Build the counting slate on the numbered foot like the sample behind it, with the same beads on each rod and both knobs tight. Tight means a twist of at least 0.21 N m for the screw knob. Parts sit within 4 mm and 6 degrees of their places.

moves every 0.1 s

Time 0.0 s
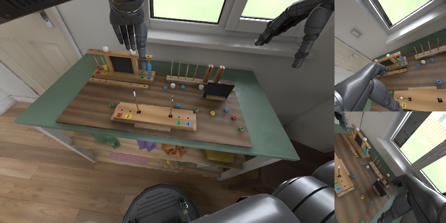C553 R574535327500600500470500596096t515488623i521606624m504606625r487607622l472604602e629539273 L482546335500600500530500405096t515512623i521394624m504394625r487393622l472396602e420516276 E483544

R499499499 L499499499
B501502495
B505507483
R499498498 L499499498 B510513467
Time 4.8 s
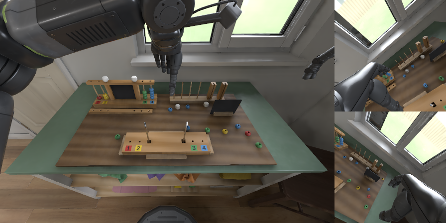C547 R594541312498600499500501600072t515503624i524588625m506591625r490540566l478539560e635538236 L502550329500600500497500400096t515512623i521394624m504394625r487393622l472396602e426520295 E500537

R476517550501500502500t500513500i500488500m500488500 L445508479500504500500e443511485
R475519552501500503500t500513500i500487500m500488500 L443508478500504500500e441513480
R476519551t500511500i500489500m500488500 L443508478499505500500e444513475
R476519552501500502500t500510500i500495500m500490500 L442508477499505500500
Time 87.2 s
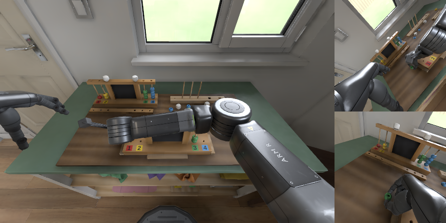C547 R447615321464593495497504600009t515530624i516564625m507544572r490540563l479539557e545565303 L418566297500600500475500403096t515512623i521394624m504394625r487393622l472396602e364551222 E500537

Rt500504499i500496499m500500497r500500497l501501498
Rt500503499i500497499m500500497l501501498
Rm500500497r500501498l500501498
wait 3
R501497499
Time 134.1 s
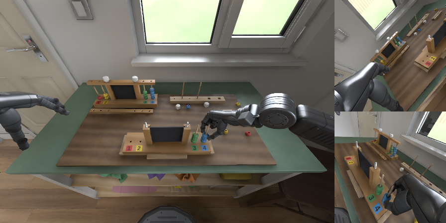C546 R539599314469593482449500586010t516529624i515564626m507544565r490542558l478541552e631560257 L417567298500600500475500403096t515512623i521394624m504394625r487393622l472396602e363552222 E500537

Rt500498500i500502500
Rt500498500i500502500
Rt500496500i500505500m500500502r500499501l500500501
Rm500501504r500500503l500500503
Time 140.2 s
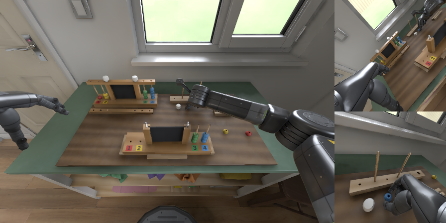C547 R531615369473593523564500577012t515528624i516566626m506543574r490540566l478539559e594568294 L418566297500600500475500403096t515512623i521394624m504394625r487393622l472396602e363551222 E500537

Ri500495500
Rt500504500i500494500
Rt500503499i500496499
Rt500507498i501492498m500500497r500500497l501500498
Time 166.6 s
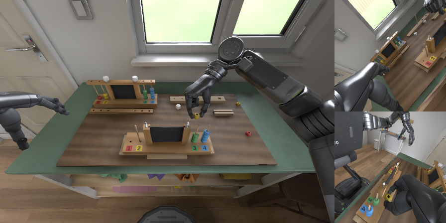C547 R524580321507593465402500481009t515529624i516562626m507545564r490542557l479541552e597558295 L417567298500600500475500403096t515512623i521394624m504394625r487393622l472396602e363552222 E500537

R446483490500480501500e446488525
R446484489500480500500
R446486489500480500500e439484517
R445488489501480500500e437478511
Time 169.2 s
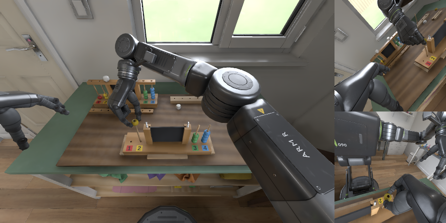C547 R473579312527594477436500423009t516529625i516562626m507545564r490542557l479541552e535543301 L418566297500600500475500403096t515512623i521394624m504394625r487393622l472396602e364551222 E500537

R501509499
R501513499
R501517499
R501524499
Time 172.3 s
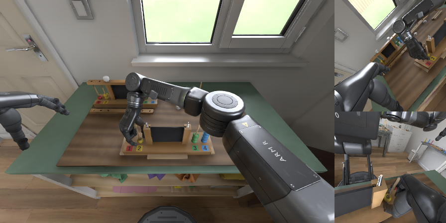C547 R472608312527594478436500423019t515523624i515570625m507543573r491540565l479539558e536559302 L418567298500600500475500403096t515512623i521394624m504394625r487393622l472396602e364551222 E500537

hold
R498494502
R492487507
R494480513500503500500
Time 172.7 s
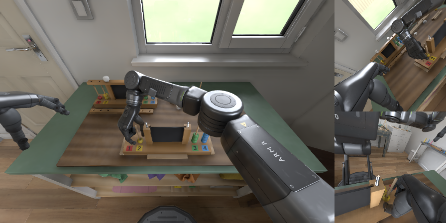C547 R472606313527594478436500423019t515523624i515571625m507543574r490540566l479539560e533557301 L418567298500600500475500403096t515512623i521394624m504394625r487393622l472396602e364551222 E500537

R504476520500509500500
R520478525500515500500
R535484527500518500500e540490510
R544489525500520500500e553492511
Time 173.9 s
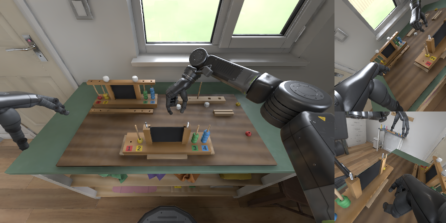C547 R513594340505594465401500486019t515523624i515571625m507543574r490540566l479539560e580551302 L418567297500600500475500403096t515512623i521394624m504394625r487393622l472396602e364552222 E500537

R549498518500520500500e537499487
R549498518500520500500e534499486
R550499519500520500500e531500485
R550500518500520500500e528501486
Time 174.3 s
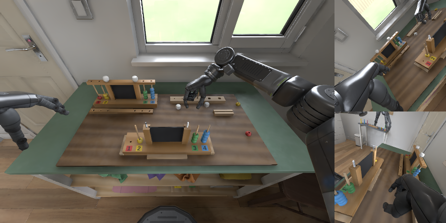C547 R532594348495593465401500513019t515523624i515571625m507543574r490540566l479539560e594551296 L417566297500600500475500403096t515512623i521394624m504394625r487393622l472396602e363552221 E500537

R549500518500520500500e526501485
R549500518500520500500e523500486
R550501518500520500500
R550501518500520500500
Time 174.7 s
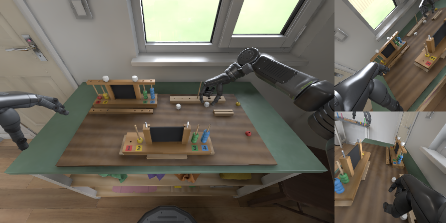C547 R551594355486593467408500540019t515523624i515571625m507543574r490540566l479539560e603551290 L417566297500600500475500403096t515512623i521394624m504394625r487393622l472396602e363552221 E500537

R549501517500521500500
R548502516500520499500
R549503517500520499500e510499492
R548503517500520500500e508499493
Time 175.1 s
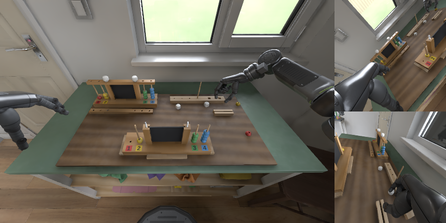C547 R570596362477593472423501564019t515523624i515571625m507543574r490540566l479539560e609552286 L417566297500600500475500403096t515512623i521394624m504394625r487393622l472396602e363552222 E500537

R549504517501520500500e507500494
R548506516501520500500
R548507516500520499500
R547510515500520500500
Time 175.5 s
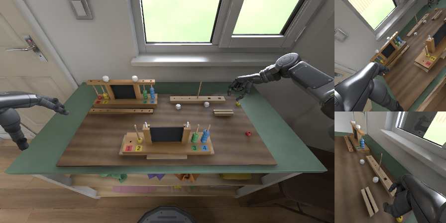C547 R588598370470593479444500583019t515523624i515571625m507543574r490540566l479539560e611553285 L417566297500600500475500403096t515512623i521394624m504394625r487393622l472396602e363552222 E500537

R544514515500520500500
R536519512500517500500
R521521507500511499500
R509519502501505499500
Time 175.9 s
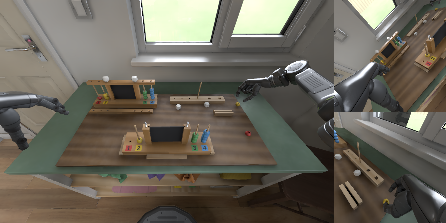C547 R602605375466593486463501593019t515523624i515571625m507543574r490540566l479539560e609557286 L417566297500600500475500403096t515512623i521394624m504394625r487393622l472396602e363552222 E500537

hold
hold
hold
R500499499500501500500
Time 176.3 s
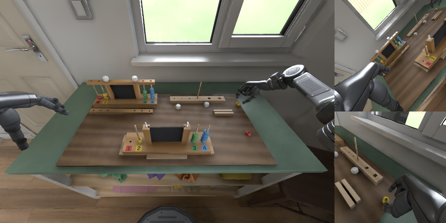C547 R603608375467593487465500594019t515523624i515571625m507543574r490540566l479539560e609558286 L417566297500600500475500403096t515512623i521394624m504394625r487393622l472396602e363552222 E500537

hold
R500499499
R500500499
R499506499
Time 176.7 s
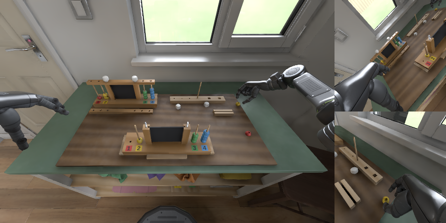C547 R603608375466593488466500594019t515523624i515571625m507543574r490540566l479539560e610558285 L417566297500600500475500403096t515512623i521394624m504394625r487393622l472396602e363552222 E500537

R499513499
R499516499
R500514499
R500509499
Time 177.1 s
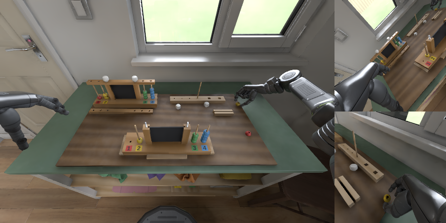C547 R603614375466593488465500594019t515523624i515571625m507543574r490540566l479539560e609561286 L417566297500600500475500403096t515512623i521394624m504394625r487393622l472396602e363552221 E500537

R499505499
hold
hold
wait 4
R499498499
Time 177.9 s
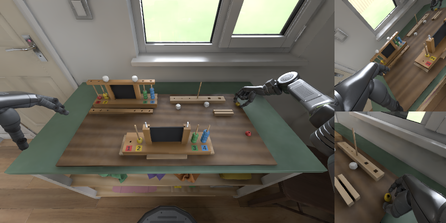C547 R603615375466593488465500594019t515523624i515571625m507543574r490540566l479539560e609562286 L417566297500600500475500403096t515512623i521394624m504394625r487393622l472396602e363552222 E500537

hold
hold
hold
R501499499t500504500i500496500
hold
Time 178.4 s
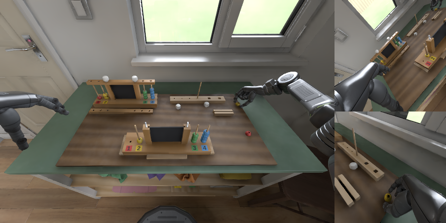C547 R602615375466593488465500594018t515523624i515570625m507543574r490540566l479539560e609562286 L417566297500600500475500403096t515512623i521394624m504394625r487393622l472396602e363552222 E500537

hold
R500499499t500503500i500496500
Rt500503500
Ri500496500
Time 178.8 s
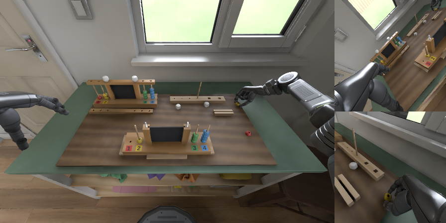C547 R603615375466593488465500594011t515528624i516565625m507543574r490540566l479539560e609562286 L417566297500600500475500403096t515512623i521394624m504394625r487393622l472396602e363552222 E500537

Rt500503500i500496500
Rt500499500i499500500
Rt500503499i500497499m500500499l500500499
R500498499500499500500t500506498i501494498m500500497r500500497l501500497
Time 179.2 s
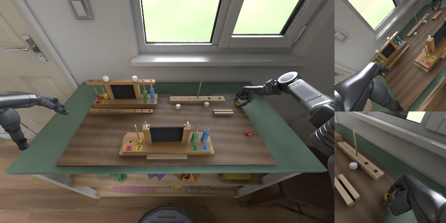C547 R603615375466593488465500594011t515528624i515564625m507543574r490540566l479539560e609562286 L417566297500600500475500403096t515512623i521394624m504394625r487393622l472396602e363552222 E500537

R500490499
R497480498500498500500t500506499m500500497e502487499
R487471493500493500500m500500497r500500497l500500497e507482496
R474469487500486500500m500500497
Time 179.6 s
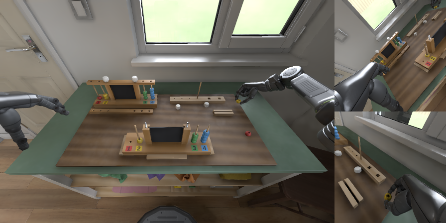C547 R599608374467593485459500591009t515530624i516563625m507544570r491540562l479539556e610558285 L417567297500600500475500403096t515512623i521394624m504394625r487393622l472396602e363551221 E500537

R463471482500482500500m500500497r500500497
R458473480500480500500t500506499i501494499m500500497r499501498l500501498
R455476478500480500500
R453477477500480500500m500500497r500501498
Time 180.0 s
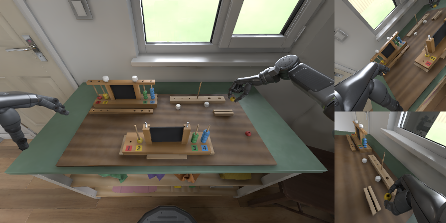C547 R583598366473594477436500577009t515530624i516563625m507544566r490541559l479540553e613553283 L417566297500600500475500403096t515512623i521394624m504394625r487393622l472396602e363552222 E500537

R452479477500480500500e499489501
R452480477500480501500m500501498r500501499l500501499e496489504
R452482477499480501500
R451482477499480500500
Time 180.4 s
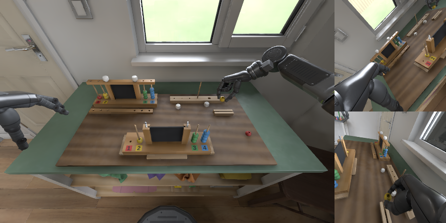C547 R566591358479593472420500560009t515530624i516563625m507544564r490541558l478541552e612549284 L417566297500600500475500403096t515512623i521394624m504394625r487393622l472396602e363551222 E500537

R452483477500481500500
R451483477500481500500
R452484477500480501500e483492513
R451484476500480501500e481491513
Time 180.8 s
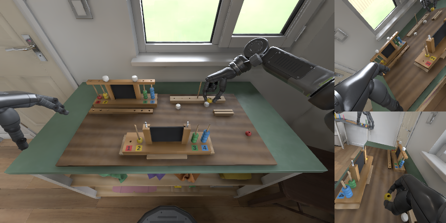C547 R547585348488594467407500536009t515530624i516563625m507545564r490541558l478541552e607547288 L417566297500600500475500403096t515512623i521394624m504394625r487393622l472396602e363552222 E500537

R452485476500480500500e478491514
R451486476500480500500e474494516
R450487476499480500500e471494516
R450487475499480501500e468494517
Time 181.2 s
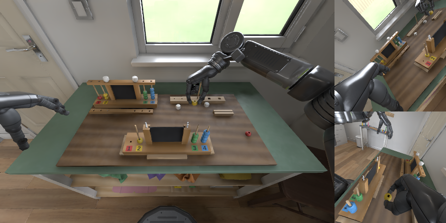C547 R526579338498593464400501506009t515530624i516563625m507545564r490541558l478541552e597544294 L417567297500600500475500403096t515512623i521394624m504394625r487393622l472396602e363551222 E500537

R451487475500480501500
R451487476500481501500
R451489475500481500500
R451490475500480500500e455493513
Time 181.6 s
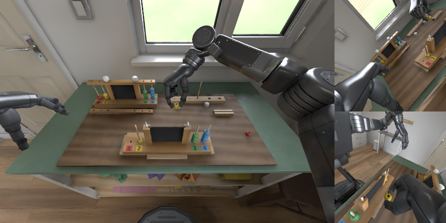C547 R507575329508593465402500479009t515530624i516563625m507545564r490541558l478541552e583542300 L417567297500600500475500403096t515512623i521394624m504394625r487393622l472396602e363552222 E500537

R451491475500480500500e452492511
R450491475500480500500e447494509
R450493475500481501500e446496506
R451495475500481501500
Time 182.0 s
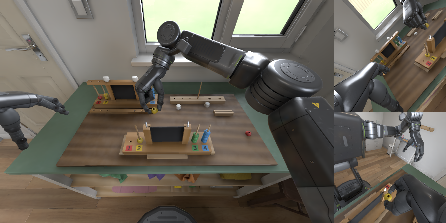C547 R487572319517593468411500453009t515530624i516563625m507545564r490541558l478541552e563540304 L418566297500600500475500403096t515512623i521394624m504394625r487393622l472396602e364551222 E500537

R454500475500482500500
R459506478500483500500
R472513485500487500500
R486517492500493501500
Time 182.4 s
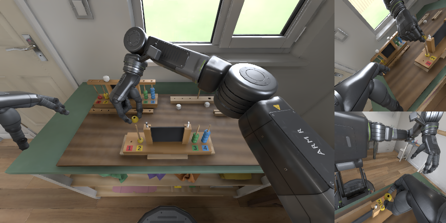C547 R474575313523593472422500437009t515530624i516563625m507545564r490541558l478541552e543541303 L418567297500600500475500403096t515512623i521394624m504394625r487393622l472396602e364551222 E500537

R497512497500497501500
hold
hold
hold
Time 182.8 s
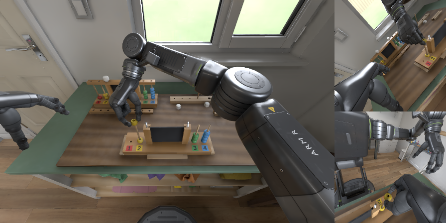C547 R472578312523593472424499435009t515530624i516563625m507545564r490541558l478541552e542543303 L418566297500600500475500403096t515512623i521394624m504394625r487393622l472396602e364551222 E500537

R501501499
R501503500
R502506500499500500500t501506498i500494498r500501499
R501508500e499502499
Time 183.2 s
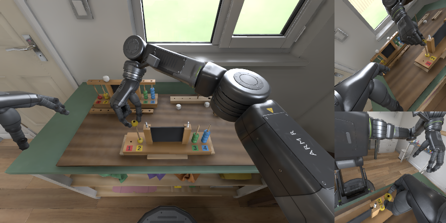C547 R472580312523593472424499435009t516530624i515563625m507545564r490542557l478541552e542544303 L418566297500600500475500403096t515512623i521394624m504394625r487393622l472396602e364551222 E500537

R501513499
R501518499
R501527499
R501533499
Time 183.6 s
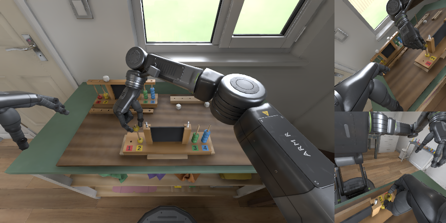C547 R472589312523593472424499435009t516530624i515563625m507545564r490542557l478541552e542548303 L418566297500600500475500403096t515512623i521394624m504394625r487393622l472396602e364551222 E500537

R501537498
R501536499e500517500
R502528499
R501518499
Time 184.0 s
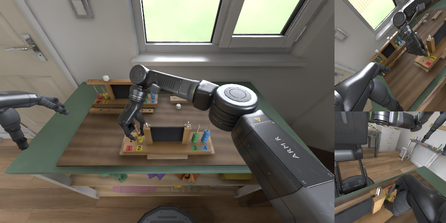C547 R472601312523593471424499435009t516530624i515563625m507545564r490542557l478541552e543555303 L418566297500600500475500403096t515512623i521394624m504394625r487393622l472396602e364551222 E500537

R501507499
hold
hold
R501499499
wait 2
R502499499
hold
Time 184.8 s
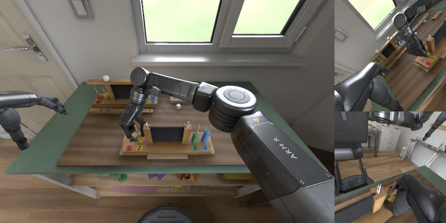C547 R473603312523593472424499435009t516530624i515563625m507545564r490542557l478541552e543556304 L418566297500600500475500403096t515512623i521394624m504394625r487393622l472396602e364551222 E500537

hold
R501499499
hold
hold
Rt500505499i501495499
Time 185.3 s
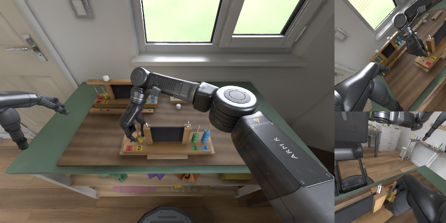C547 R473603312523593472424499435009t516530624i515563625m507545564r490542557l478541552e543556304 L418566297500600500475500403096t515512623i521394624m504394625r487393622l472396602e364551222 E500537

Rt500502500i500498500
R501498499t500499500i500501500
Rt500499500i500501500
Rt500498500i500502500
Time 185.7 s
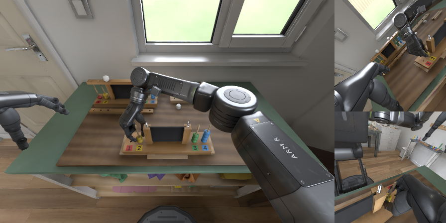C547 R473603312523593472424499435011t516528624i515564625m507545564r490542557l478541552e543556304 L418566297500600500475500403096t515512623i521394624m504394625r487393622l472396602e364551222 E500537

Rt500497500i500502500
Rt500496500i500503500
Rt500497500i500504500m500500502r500498502l500499502
Rm500500506r500499504l500499504
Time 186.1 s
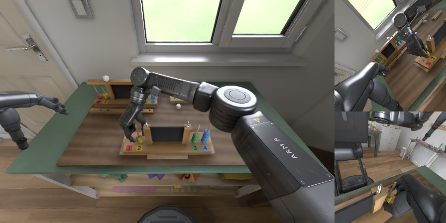C547 R473603312523593472424499435016t516525624i515568625m507545564r490542557l478541553e543556304 L418566297500600500475500403096t515512623i521394624m504394625r487393622l472396602e364551222 E500537

Rt500499500l500499503
Ri500501500m499500506r500500502
Rm499499504r500500502l501500502
R501498499m500499504
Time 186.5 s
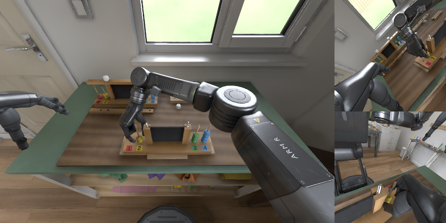C547 R473603312523593472424499435018t515524624i515570625m506544572r490541562l478540556e543556304 L418566297500600500475500403096t515512623i521394624m504394625r487393622l472396602e364551222 E500537

Rm500500502r500500502
R500497500m500500502r500500502l500500502
R496491504r500500502
R493484511501501501500r500500502
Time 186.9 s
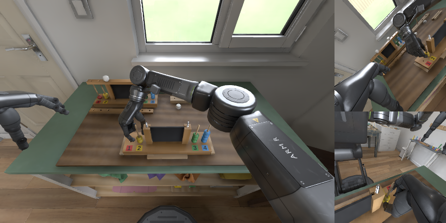C547 R472601313523593472424499435018t515524624i515570625m506543574r490541564l478540559e542555303 L418566297500600500475500403096t515512623i521394624m504394625r487393622l472396602e364551222 E500537

R495476520501505501500l500500501
R502472528502510502500r500499501
R515472532503515503500r500499501
R527475533504518504500e532485506
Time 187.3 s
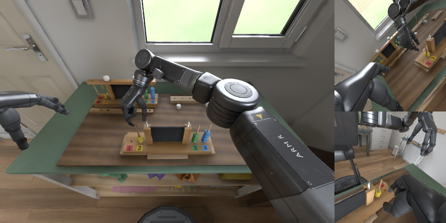C547 R474591325516595472415498447018t515524624i515570625m506543574r490540566l478540559e541551303 L418566297500600500475500403096t515512623i521394624m504394625r487393622l472396602e364551222 E500537

R534478534504519504500e540486505
R536480533504519503500e540488502
R537483531504519503500e540491501
R538483531505519503500
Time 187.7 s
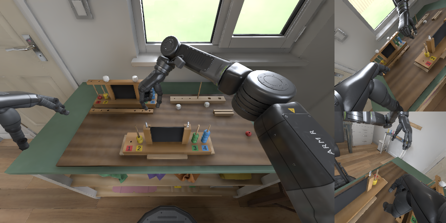C547 R485585337506596474405497468018t515524624i515570625m506543574r490540566l478540559e557546305 L418566297500600500475500403096t515512623i521394624m504394625r487393622l472396602e364551222 E500537

R539484530505519503500
R540486530505519502500
R541487530505519502500
R540487529505519501500e531491493
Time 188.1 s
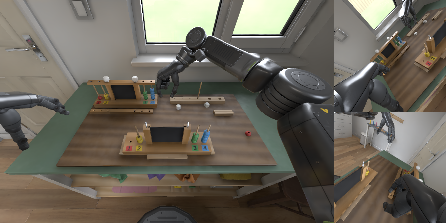C547 R500580349496598480400495493018t515524624i515570625m506543574r490540566l478540559e572544303 L418567297500600500475500403096t515512623i521394624m504394625r487393622l472396602e364552222 E500537

R540487529505519501500
R541488529505519501500
R542489529505519501500
R542490529505519500500
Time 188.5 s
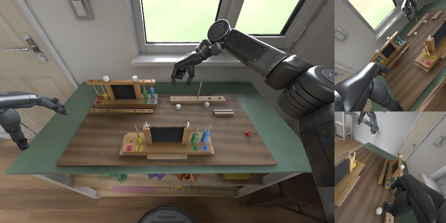C547 R517575363490599489403493522018t515524624i515570625m506543574r490540566l478540559e582541300 L418567297500600500475500403096t515512623i521394624m504394625r487393622l472396602e363552221 E500537

R542491529506519500500e519493493
R541493528506519499500e517493493
R541495528505519499500e514495493
R541497528505519499500e511497495
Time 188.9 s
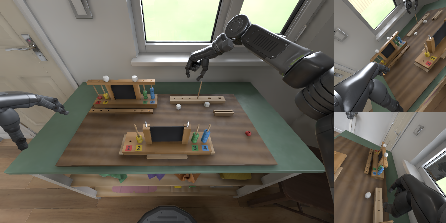C547 R533572375490599499412491546018t515524624i515570625m506543574r490540566l478540559e589539297 L417566297500600500475500403096t515512623i521394624m504394625r487393622l472396602e363552221 E500537

R541504527505518498500
R536509524505517498500
R524517515504512499500
R512520506502507499500
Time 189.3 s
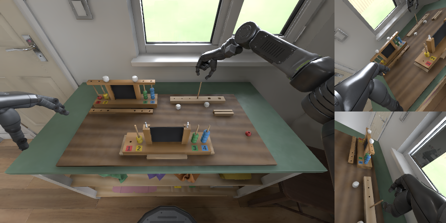C547 R545577384492599506422490562018t515524624i515570625m506543574r490540566l478540559e593540295 L417567297500600500475500403096t515512623i521394624m504394625r487393622l472396602e363552221 E500537

R504514501
hold
R500499499
hold
hold
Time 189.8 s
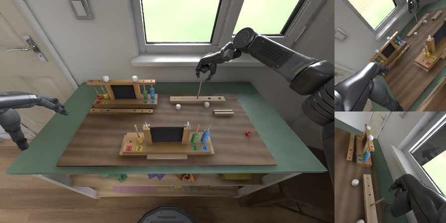C547 R546580384493600506423490563018t515524624i515570625m506543574r490540566l478540559e594542295 L417567297500600500475500403096t515512623i521394624m504394625r487393622l472396602e363552221 E500537

R500507498t500504500i500495500
R499515497
R499518497i500495500
R500514499t499500500i500498499
